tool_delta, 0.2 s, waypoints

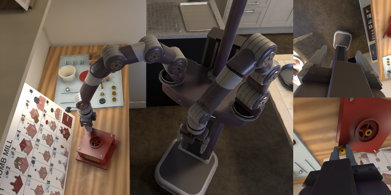R -299 1169 732, -1 100 -1, 1 -1 -100, 24. L 186 956 518, 0 100 0, -85 0 53, 94. Base. Camera 1292, 0 78 62, 100 0 0

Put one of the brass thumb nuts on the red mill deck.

R500500507500500500495 L500500500 B500500500
